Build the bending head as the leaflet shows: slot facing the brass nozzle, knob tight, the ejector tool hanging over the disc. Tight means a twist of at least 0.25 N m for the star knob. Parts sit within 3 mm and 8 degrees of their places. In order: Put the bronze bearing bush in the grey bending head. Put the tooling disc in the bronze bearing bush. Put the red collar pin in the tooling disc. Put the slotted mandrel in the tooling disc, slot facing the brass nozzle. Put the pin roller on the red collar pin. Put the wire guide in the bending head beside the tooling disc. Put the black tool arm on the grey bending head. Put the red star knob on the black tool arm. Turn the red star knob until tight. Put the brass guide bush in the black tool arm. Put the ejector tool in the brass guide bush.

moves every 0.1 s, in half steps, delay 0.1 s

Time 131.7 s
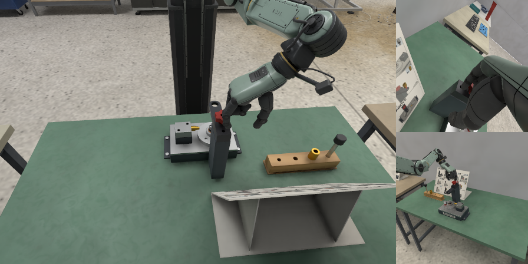C547 R533606353500600501400500496038t519517649i519595650m508553590r487548580e533549438

R477502511500494498500
R472502503502490498500i499502500
R466504506502486500500i499505500
R463502518500482500500i499506500
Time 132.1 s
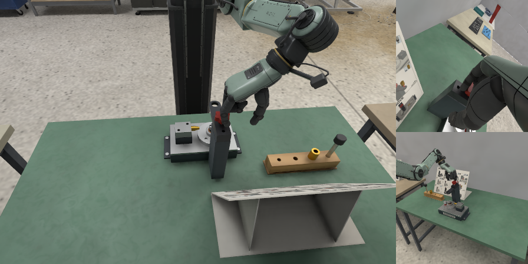C547 R530606355500600500401500489035t519517649i520590650m508553590r487548580e531556443

R465500530500480500500i498507500
R470502543500480500500i497507500
R482502551500480500500i497502500
R498500550502480502500
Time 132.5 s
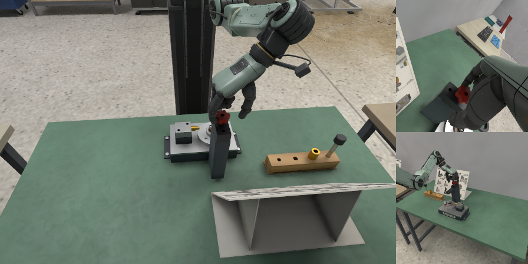C547 R523606361501600500404501473040t519517649i519600650m508553590r487548580e526568451

R516502545502478502500i499497500
R529502533500478500500i500495500
R533502518500478500500i501495500
R536500504502478500500i501493500
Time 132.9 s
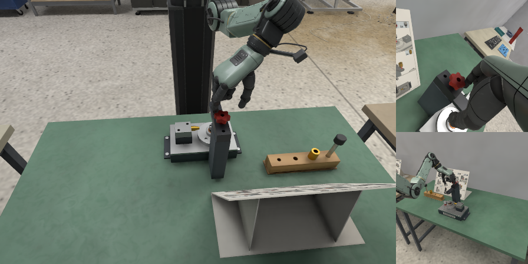C547 R526607370500600500409500458041t519517649i518601650m508553590r487548580e524577462

R537500488500476500500i502491500
R533500469500474498500i502490500
R522504457500474500500
R500508456500474500500i501502501
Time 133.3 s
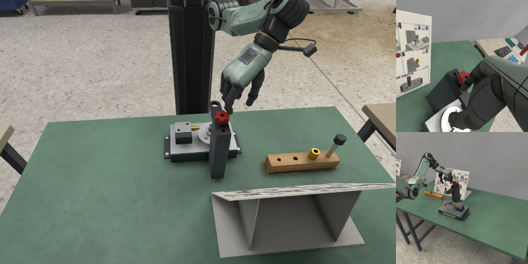C547 R533606368500600500417500444034t519517649i519588649m508553590r487548580e526578464

R476504465500476498500i500505501
R461500478500476498500i500506501
R454500490500478498500i499507500
R454502502500478500500i499508500
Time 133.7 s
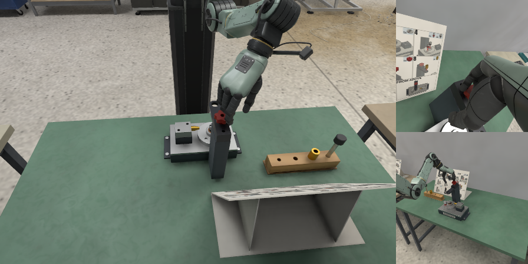C547 R529607361500600500429500430034t519517649i521589650m508553590r487548580e523578462

R451502518500480500500i497508500
R454502532500480500500
R466500540500480500500
R484500543500478500500i499496499
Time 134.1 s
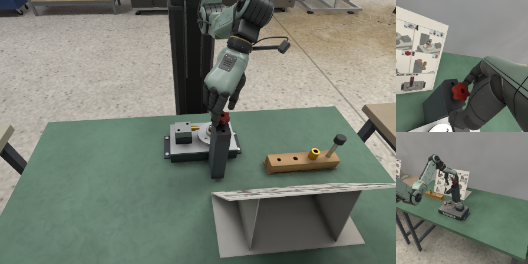C547 R520607365500600500442500419040t519517649i519601650m508553590r487548580e516583468

R502500542500478500500i499494499
R518500535500478500500i500493499
R529500523502478500500i501492500
R538500512502476498500i501491500
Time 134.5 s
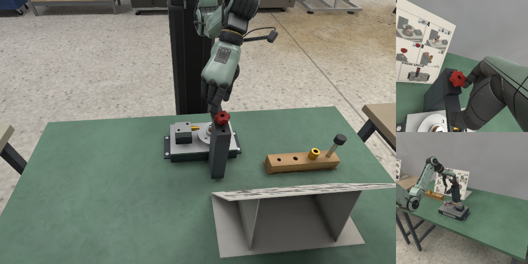C547 R519607374499600500455500411040t519517649i518600649m508553590r487548580e513589477

R546502494500474498500i502492500
R541506476500474500500
R524506463502476500500i500503500
R500504458502476500500i500506501
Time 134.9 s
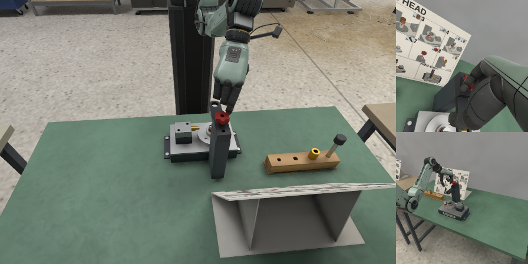C547 R528607373500600500472500404034t519517649i520587649m508553590r487548580e513589478

R480502461500478498500i500506501
R467500468500478498500i500507501
R459498476500478500500i499507500
R453500486500480500500i498507500
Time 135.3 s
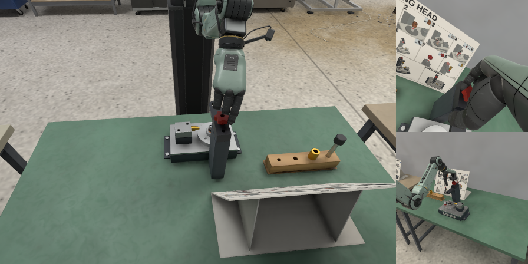C547 R525607365500600500490500401036t519517649i522593650m508553590r487548580e511587473

R448502500500480500500i497502500
R451500514500480500500
R461500528500480500500i498496500
R476500537500478500500i499494500
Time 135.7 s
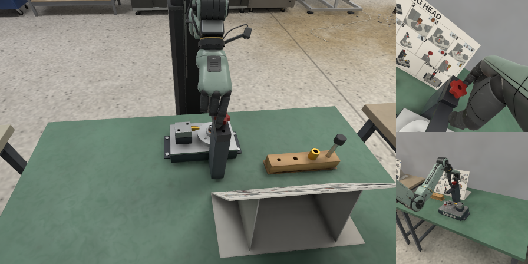C547 R515607366500600500506500400041t519517649i519601650m508553590r487548580e506587472

R492500538500478500500i500493500
R508500534500478498500i501491499
R527500529502476498500i502490499
R541502518502474500500i502492499
